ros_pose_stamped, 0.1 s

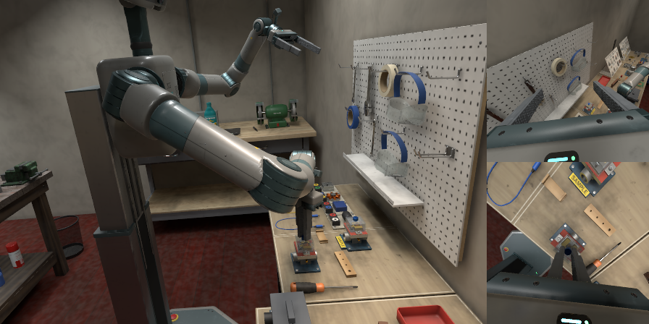R 518 -103 112, -1 0 -100, 59 -81 0, 17. L 624 314 693, 63 -63 -46, -71 -71 0, 128. Base. Camera 364 -1041 700, -3 95 -32, 100 0 -9
right_pose: {position: {x: 0.5182, y: -0.1027, z: 0.1123}, orientation: {x: -0.951, y: -0.308, z: 0.003, w: 0.001}}
right_gripper: {position: 0.0174}
left_pose: {position: {x: 0.6241, y: 0.3139, z: 0.6930}, orientation: {x: 0.789, y: -0.326, z: 0.481, w: 0.199}}
left_gripper: {position: 0.1280}
base: {forward: 0.0000, left: 0.0000, turn_left: 0.000}

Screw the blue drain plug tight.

right_pose: {position: {x: 0.5185, y: -0.1025, z: 0.1115}, orientation: {x: -1.000, y: -0.008, z: 0.003, w: 0.001}}
right_gripper: {position: 0.0000}
left_pose: {position: {x: 0.6242, y: 0.3138, z: 0.6930}, orientation: {x: 0.789, y: -0.326, z: 0.481, w: 0.199}}
base: {forward: -0.0001, left: -0.0001, turn_left: 0.000}
